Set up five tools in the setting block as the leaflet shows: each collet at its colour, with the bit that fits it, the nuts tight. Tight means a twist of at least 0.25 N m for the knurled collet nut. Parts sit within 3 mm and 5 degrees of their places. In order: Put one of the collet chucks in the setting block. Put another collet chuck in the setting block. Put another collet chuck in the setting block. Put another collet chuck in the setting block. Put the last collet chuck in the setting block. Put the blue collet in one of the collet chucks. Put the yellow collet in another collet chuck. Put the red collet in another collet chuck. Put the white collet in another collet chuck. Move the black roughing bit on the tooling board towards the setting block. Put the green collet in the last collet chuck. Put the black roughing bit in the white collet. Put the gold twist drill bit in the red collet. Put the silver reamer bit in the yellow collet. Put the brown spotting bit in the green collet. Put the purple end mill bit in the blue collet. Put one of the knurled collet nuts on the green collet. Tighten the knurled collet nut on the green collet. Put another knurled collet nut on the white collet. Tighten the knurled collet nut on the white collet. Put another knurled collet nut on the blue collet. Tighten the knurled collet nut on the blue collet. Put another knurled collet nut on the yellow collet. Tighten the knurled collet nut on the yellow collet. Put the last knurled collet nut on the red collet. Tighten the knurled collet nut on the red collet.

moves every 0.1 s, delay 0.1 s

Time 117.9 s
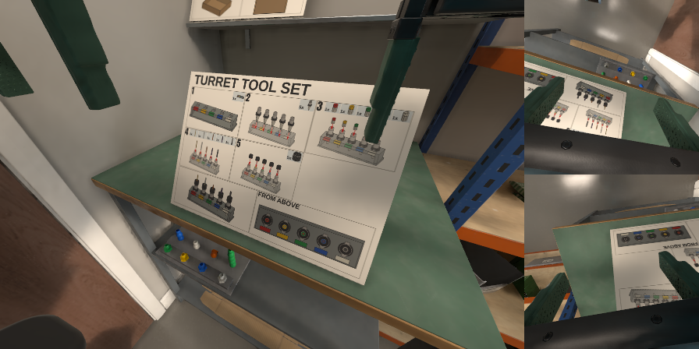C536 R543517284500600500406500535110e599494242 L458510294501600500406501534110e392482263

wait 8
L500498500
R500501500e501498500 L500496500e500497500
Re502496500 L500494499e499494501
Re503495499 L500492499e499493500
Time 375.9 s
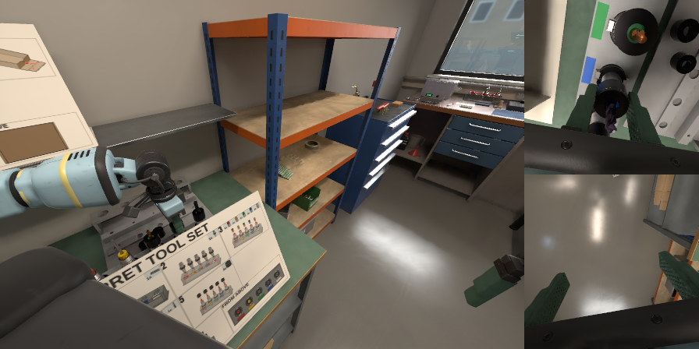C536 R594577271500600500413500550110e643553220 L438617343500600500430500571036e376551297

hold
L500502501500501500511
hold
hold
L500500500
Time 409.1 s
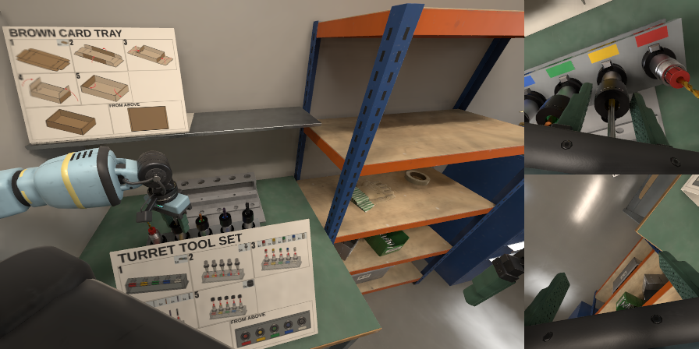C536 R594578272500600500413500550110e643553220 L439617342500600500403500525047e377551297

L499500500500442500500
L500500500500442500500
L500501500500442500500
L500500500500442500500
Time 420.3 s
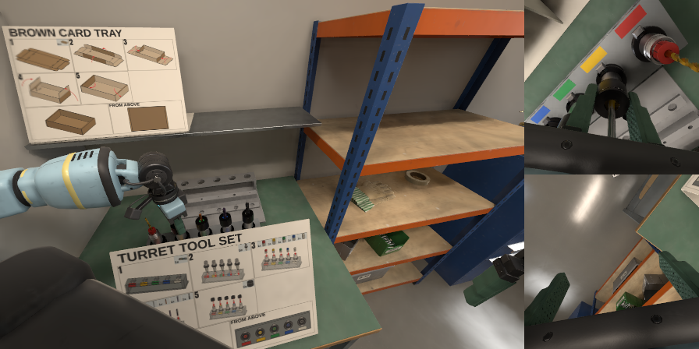C536 R594577271500600500413500550110e643553220 L439618342499600500430499571036e377551297

hold
L500500500
hold
L499500500500496500500
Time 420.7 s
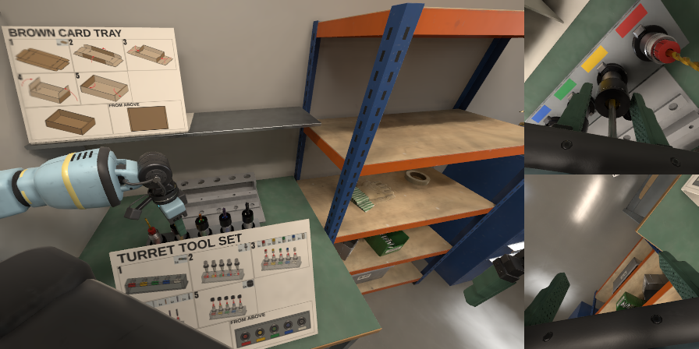C536 R594577271499600500413500550110e643553220 L439618342500600500430500572047e377551297

L500500500500476500500
L500500500500454500500
L500500500500444500500
L500500500500442500500e501497501
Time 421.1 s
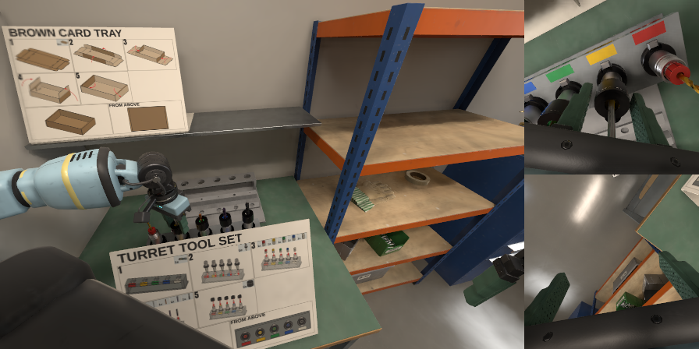C536 R594577271500600500413500550110e643553220 L439618342500600500402500522047e377551297

L500500500499442500500
L500499500500442500500
L500501500500442500500
L500500500500442500500
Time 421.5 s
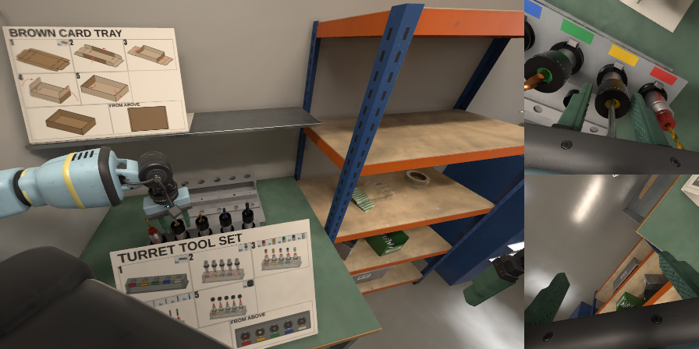C536 R594578271500600500413500550110e643553220 L439618342500600500415500448047e377551297

L500500500500442500500
L500500500500442500500
L500500500500442500500e500497500
L500500500500442500500
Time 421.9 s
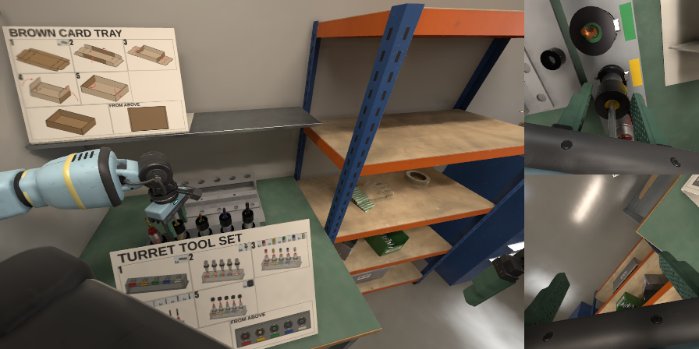C536 R594578271500600500413500550110e643553220 L439618342500600500486500401047e377552297

L500499500501442500500
L500500500500442500500
L500500500500442500500
L500501500500441500500
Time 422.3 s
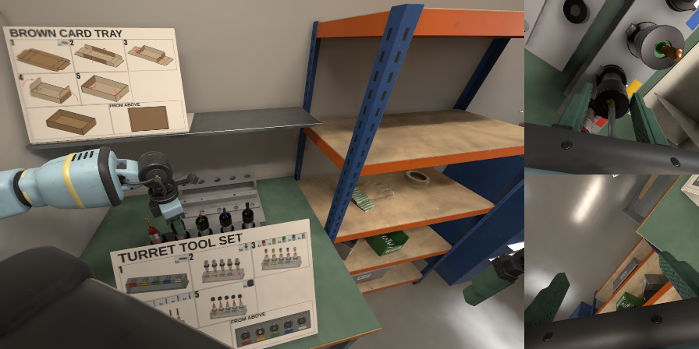C536 R594578272499600500413500550110e643553220 L439618343500600500575500434047e377552297

L500500500500442500500
L500500500500442500500e499497500
L500500500500442500500
L500500500500446500460
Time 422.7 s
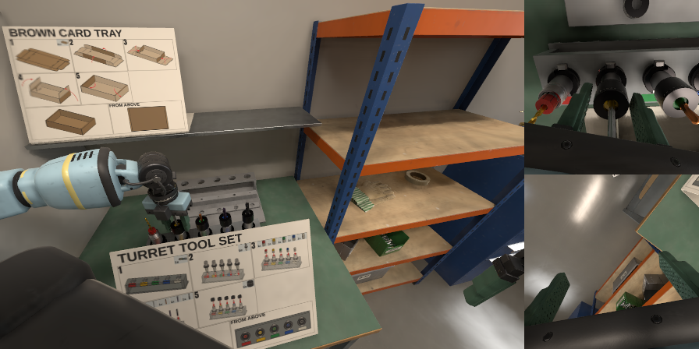C536 R594577271499600500413500550110e643553220 L439618342500600500600500505047e377551297

L500499500500466500460
L500500500500488500460
hold
L501500500500504500500
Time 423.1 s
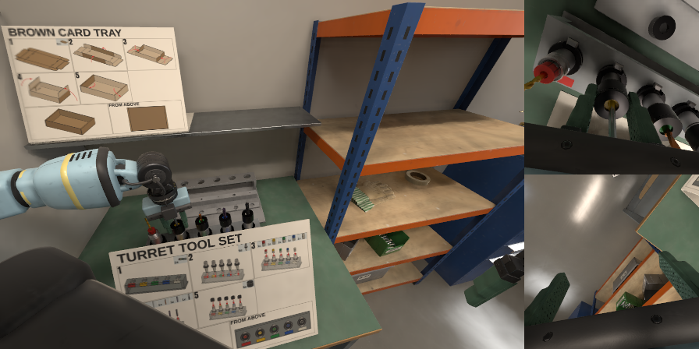C536 R594577271500600500413500550110e643553220 L439618342500600500589500545036e377551297

L501500500500523500500
L501500500500543500500
L500500500500552500500
L500500500500553500500
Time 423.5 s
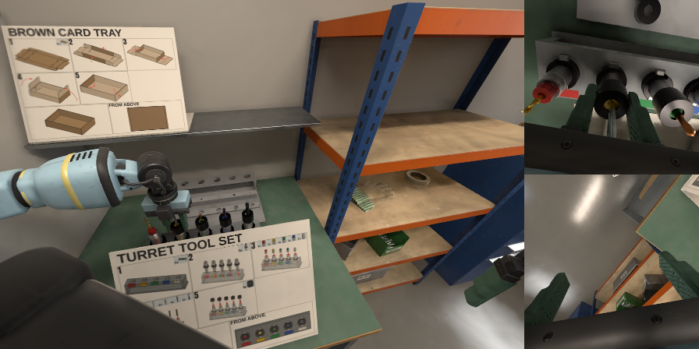C536 R594577271500600500413500550110e643553220 L439618342500600500600500503036e377551297

L500500500500553500500e500497500
L500500500500554500500
L500500500500554500500
L500500500500554500500
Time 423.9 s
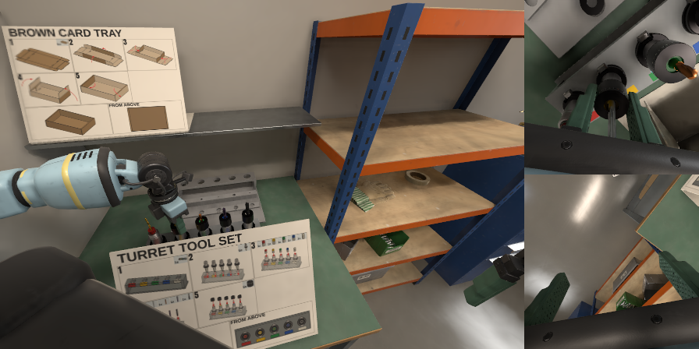C536 R594577271500600500413500550110e643553220 L439618342500600500563500423036e377551297

L500500500500554500500
L500500500500553500500
L500500501500553500500e500497500
L500500501500554500500
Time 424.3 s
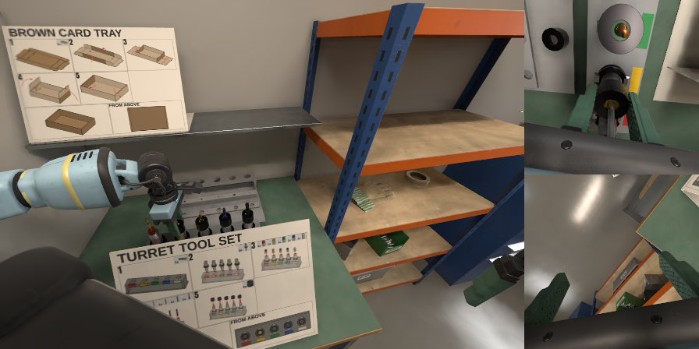C536 R594577271500600500413500550110e643553220 L439618342500600500498500400036e377552297

L500500501500554500500
L500500501500553500500
L500500501500553500500
L500500501501550500500
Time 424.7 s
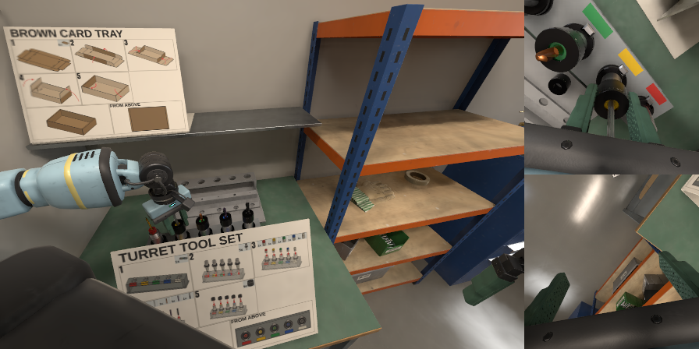C536 R594578272499600500413500550110e643553220 L439618343500600499426499433036e377551298

L500500501501532500500
hold
hold
hold
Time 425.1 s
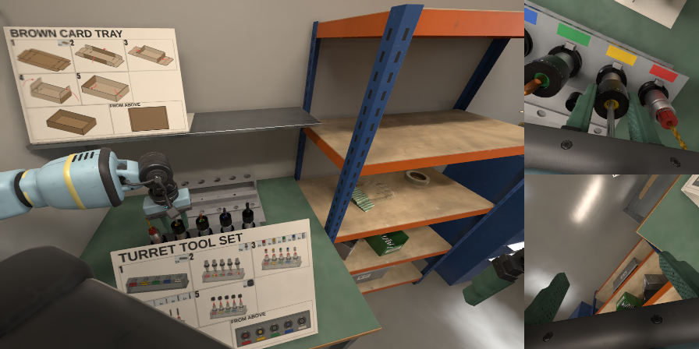C536 R594578272500600500413500550110e643553220 L439618342500600500407500464036e377552298

L501500501500502500513
hold
hold
hold
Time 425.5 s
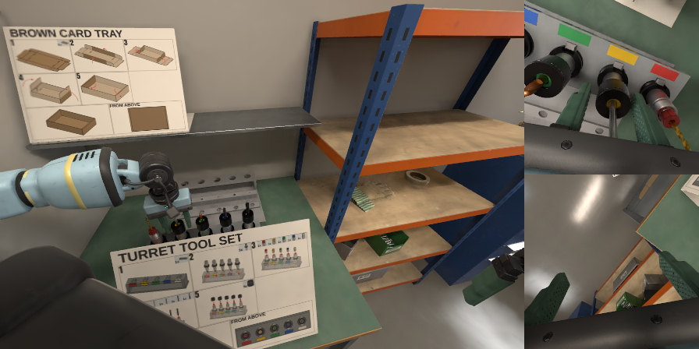C536 R594578272500600500413500550110e643553220 L439618343500600500406500465049e377552298

L499493499
L499482499
L501475499501496500500e498491498
L502476497502488500500
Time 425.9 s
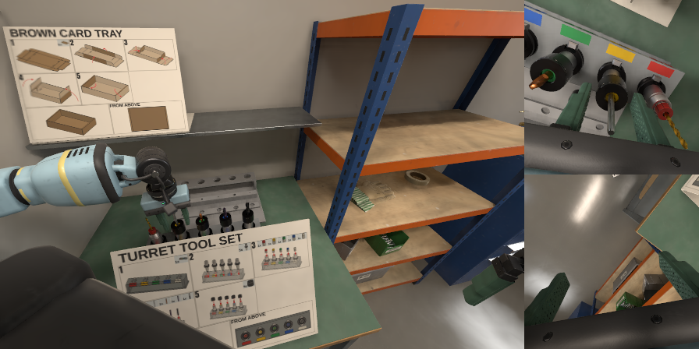C536 R594578272500600500413500550110e643553220 L439613342500600500407500464049e377551297

L504482496502478501500
L507488495502467502500
L509493497501460502500
L509496500500458501500
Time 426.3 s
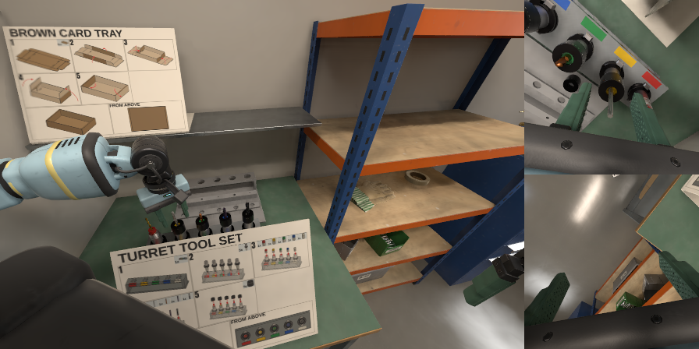C536 R594578271500600500413500550110e643553220 L441606341497600503427500431049e377548297

L508497503500458500500
L506498505500458499500e506497507
L504499508500457498500e504496505
L502500512500457498500
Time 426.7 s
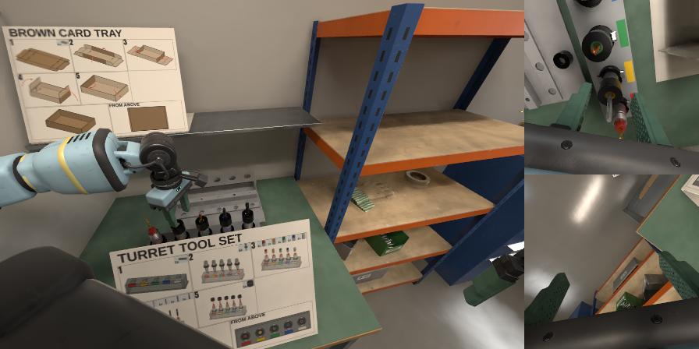C536 R594578271500600500413500550110e643553220 L444605342497600500483500401049e380548301

L500501514500458499500
L497502516500458499500
L496505518501458498500
L496508519502458498500
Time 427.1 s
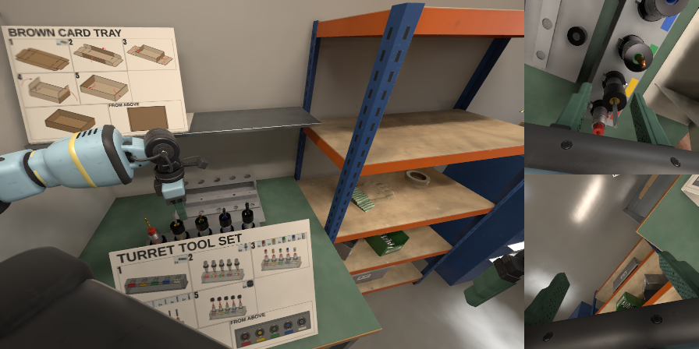C536 R594577271500600500413500550110e643553220 L443605348499600499546500411049e382548303

L496511519502458498500
L495514519502458499500e503501503
L496517518502458499500
L498519517502458499500
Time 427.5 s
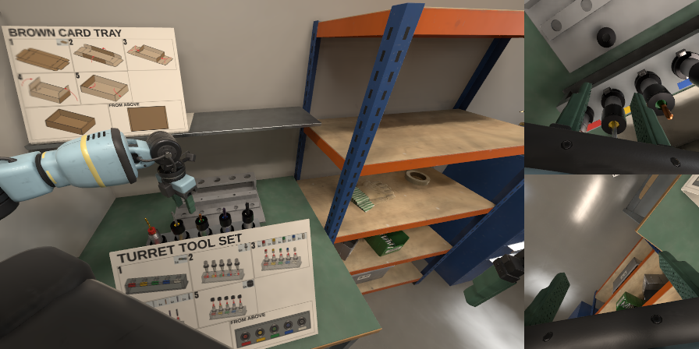C536 R594577271500600500413500550110e643553220 L441612358501600502593500464049e384549305

L500522516501458500500
L501523515501458500500
L503524513501458500500
L503525512500458500500e512506510
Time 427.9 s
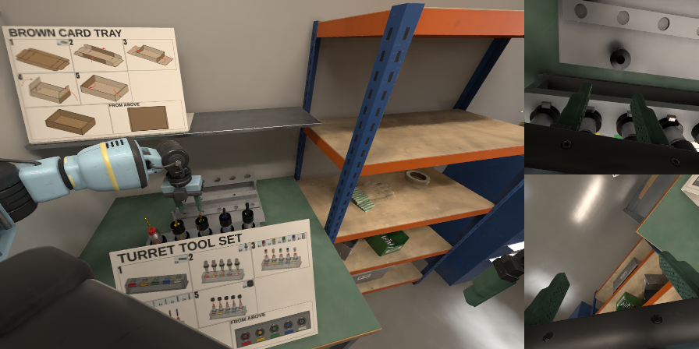C536 R594577271500600500413500550110e643553220 L442622364499600504596500527049e388553309

L504525511499458500500
L504525510499458499500
L503526509498462498500
L502526507498470498500
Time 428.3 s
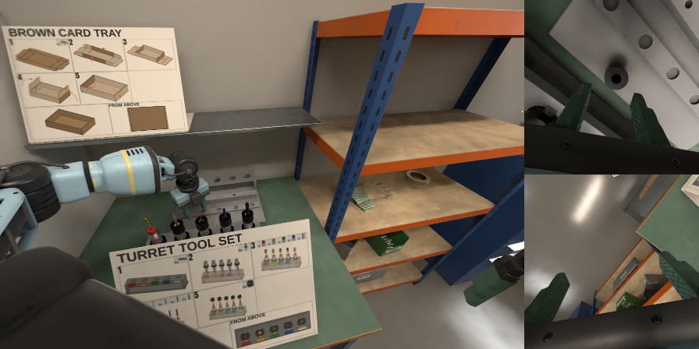C536 R594577271500600500413500550110e643553220 L443632368499600501568500573049e392556312

L502520504499481499500
L501510502500492500500
L501502501501498500500
hold
